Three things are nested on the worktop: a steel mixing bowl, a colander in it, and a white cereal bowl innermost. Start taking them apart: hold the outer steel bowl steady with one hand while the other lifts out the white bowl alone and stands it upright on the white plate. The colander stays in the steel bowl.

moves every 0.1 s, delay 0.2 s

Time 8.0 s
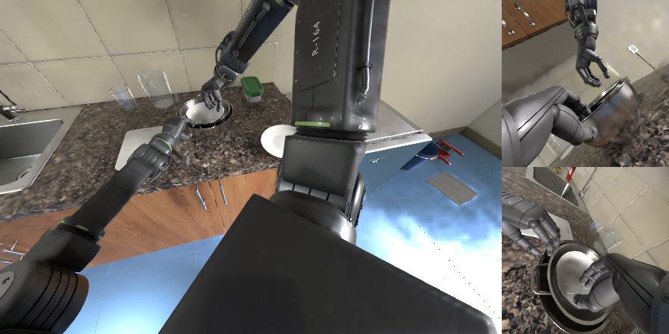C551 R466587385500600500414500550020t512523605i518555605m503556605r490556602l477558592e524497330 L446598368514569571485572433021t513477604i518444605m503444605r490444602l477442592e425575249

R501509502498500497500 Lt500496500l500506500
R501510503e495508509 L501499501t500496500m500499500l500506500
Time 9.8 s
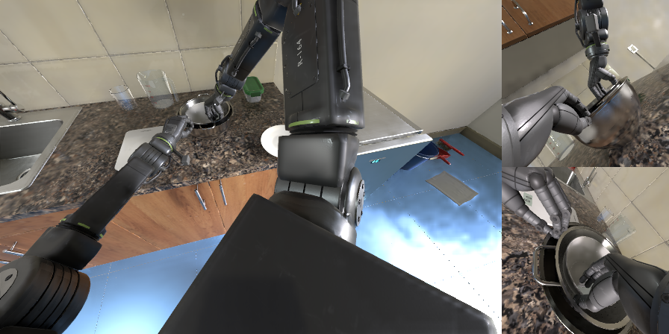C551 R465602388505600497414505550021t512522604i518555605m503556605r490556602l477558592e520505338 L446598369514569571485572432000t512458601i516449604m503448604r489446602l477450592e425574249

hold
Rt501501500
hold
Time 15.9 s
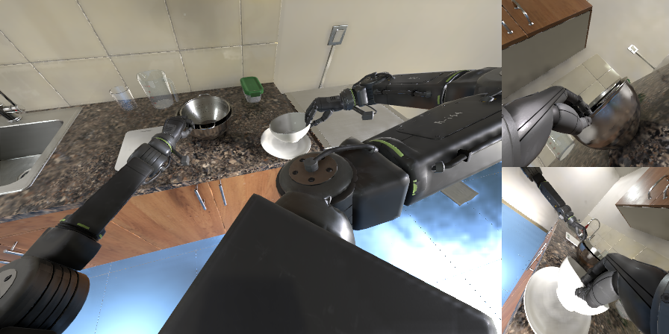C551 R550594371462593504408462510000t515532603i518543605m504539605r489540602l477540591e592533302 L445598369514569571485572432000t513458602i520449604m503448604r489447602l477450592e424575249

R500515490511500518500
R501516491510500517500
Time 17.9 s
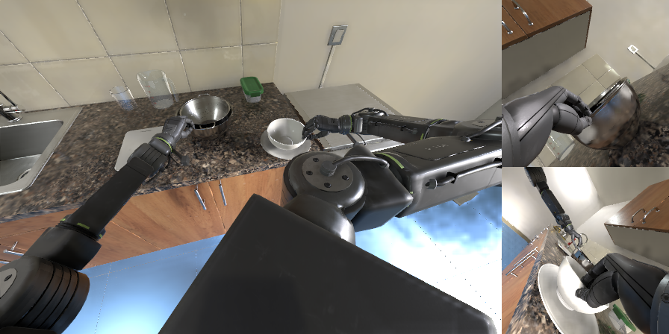C551 R549606369440578518421439502000t514532603i516544606m504540605r489540603l478541591e596552298 L445598369514569571485572432000t513459602i519449605m503448604r489446602l477450592e424574249

R508479496t499498499i501501499m500502499r500504500l500503500 L500485497t500501500i501498500m500498500r500497500l500497500
R512471496t499499499i501505500m500503500r500504500l500504500e501489491 L500480494t500501499i501497500m500497500r500496500l500496500
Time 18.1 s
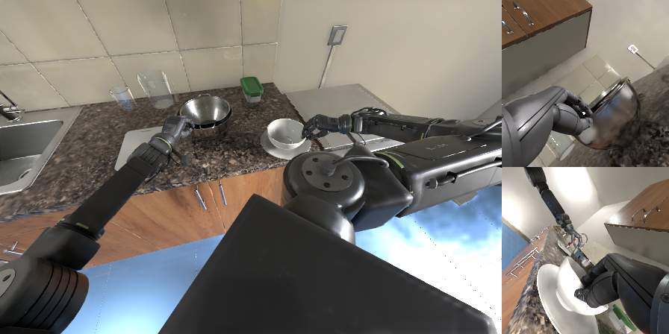C551 R549604368440578518421439502002t515527604i517544606m504541605r489542603l478542591e596551297 L445597369514569571485572432002t513461603i520447605m503446604r489445602l477448592e424574249

R517464496498502501500t499494500i501512499m501511500r500514501l499509501e501485490 L499474488t500515501i500492501m500492501r500493500l500491500
R522459497496505502500t498487500i500519498m500516500r500515500l499516501e501483487 L497469480t500520501i499494501m500493501r500495500l500493500
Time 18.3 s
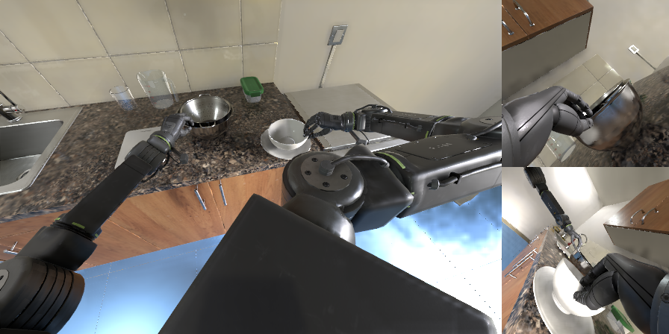C551 R551599368440578518421439502004t514526604i518544606m504542605r489544603l478545591e596548296 L445593368514569571486572432005t513462602i520446605m503445604r489443602l477446592e423572249

R528453498493509503500i500516498m500513500r501513500l499517501e500477487 L495462470499500500500t500516502i498497501m500496501r500498500l500495500
R533449499491512503500t499494500i500510499m499512500r501507499e499474486 L493457460m500501500r500502500
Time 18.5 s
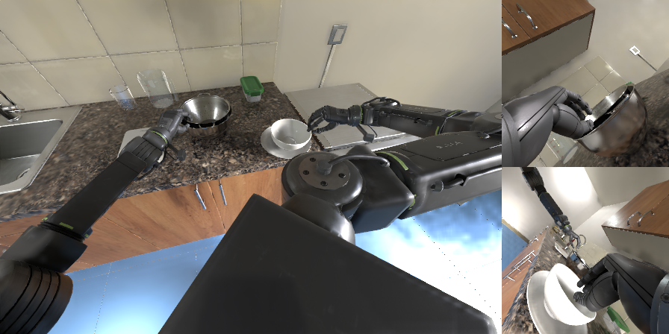C551 R554594368440578517421438505016t514522604i518552606m504550605r489553603l477551592e596546294 L445589366514569571486572432019t513472603i520441605m503440605r489439602l477441592e419571246

R530454500491511503500t500500501i500503501m499507501r501505499e497475490 L493461461498500500500r500502500
R520470500 L496475473m500502500
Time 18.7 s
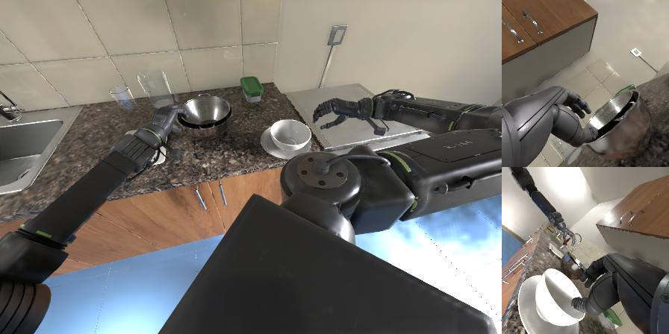C551 R559586368440578517423438513032t512515604i518561605m504557605r489559603l476562592e597541291 L444583360514570570486572432027t513480604i519441606m503439605r489440602l477440592e413569242

Rt500502500 Li499500499
L501497497500501500500
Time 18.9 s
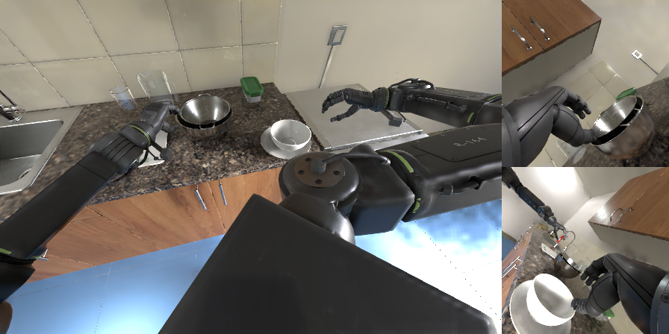C551 R564579369440578517425437520033t513516605i518562605m503562605r490561602l476563592e596537290 L442577355514570570486571431027t513480604i518441606m503441605r489441602l477440592e409566238

hold
hold
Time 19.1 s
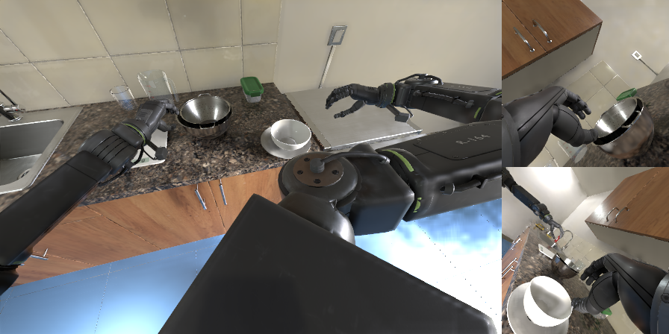C551 R564578369440578517425437521032t513517604i518562606m503562606r490562602l476563592e596537290 L443576354514571569486571431026t513480604i518441605m503441605r489441602l477440592e408565237

hold
R500498497
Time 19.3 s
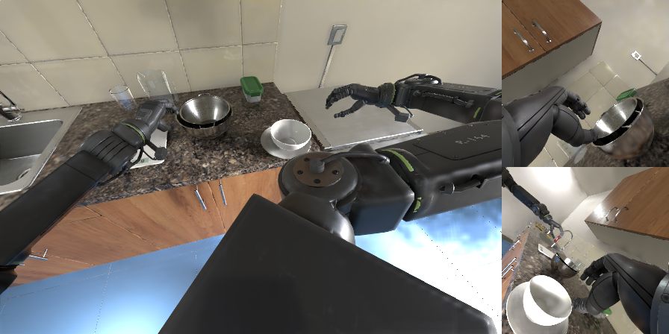C551 R564579368439578517425437521032t513517604i518562606m503562606r490562602l476563592e596537290 L442576354514570570485571431027t513480604i518441605m503441605r489441602l477440592e408565237

Re499496502
R501499497
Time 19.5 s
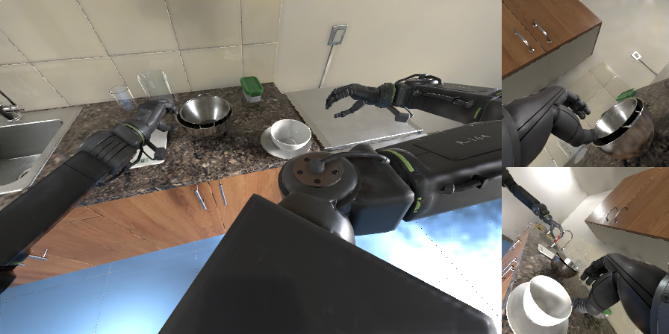C551 R564578369439578517425437521032t513517604i518562606m503562606r490562602l476563592e596537290 L442576354514570570485571431027t513480604i518441605m503441605r489441602l477440592e408565237

hold
hold
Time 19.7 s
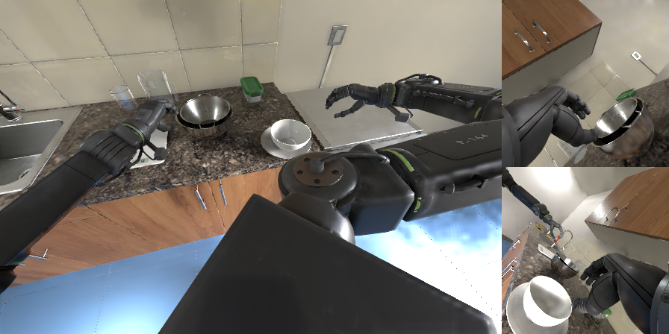C551 R564579368439578517425437521032t513517604i518562606m503562606r490562602l476563592e596537290 L442577354514570570485571431027t513480604i518441605m503441605r489441602l477440592e408565237

hold
hold
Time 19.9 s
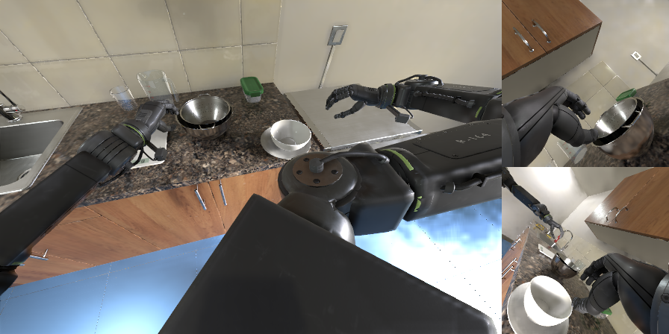C551 R564579368439578517425437521032t513517604i518562606m503562606r490562602l476563592e596536290 L442577354514570570485571431027t513480604i518441605m503441605r489441602l477440592e408565237

hold
R500499499
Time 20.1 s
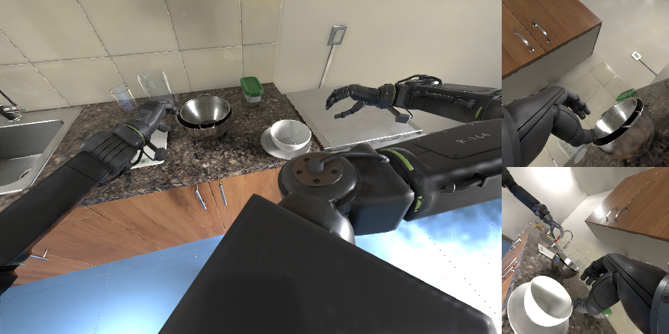C551 R564579368439578517425437521032t513517604i518562606m503562606r490562602l476563592e596536290 L442577354514570570485571431027t513480604i518441605m503441605r489441602l477440592e408565237

hold
hold
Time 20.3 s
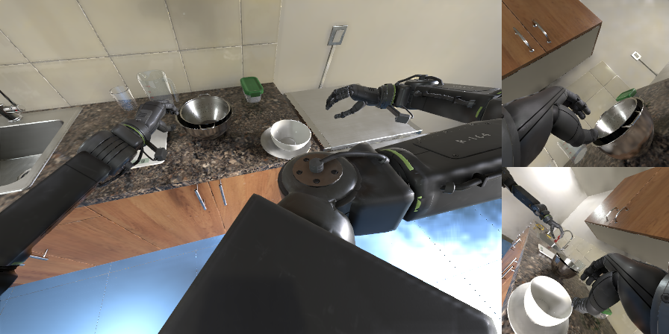C551 R564579368439578517425437521032t513517604i518562606m503562606r490562602l476563592e596536290 L442577354514570570485571431027t513480604i518441605m503441605r489441602l477440592e408565237

hold
hold
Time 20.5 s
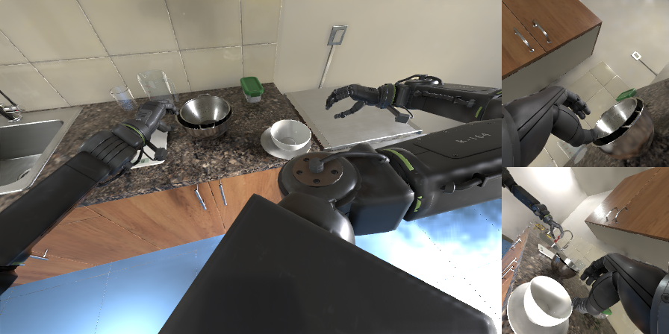C551 R564579368439578517425437521032t513517604i518562606m503562606r490562602l476563592e596536290 L442577354514570570485571431027t513480604i518441605m503441605r489441602l477440592e408565237

hold
hold
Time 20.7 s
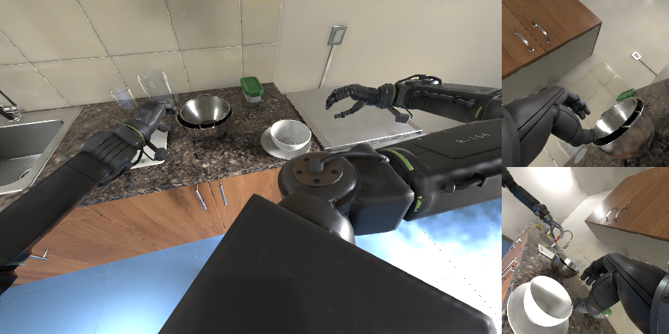C551 R564579368439578517425437521032t513517604i518562606m503562606r490562602l476563592e596536290 L442577354514570570485571431027t513480604i518441605m503441605r489441602l477440592e408565237

done
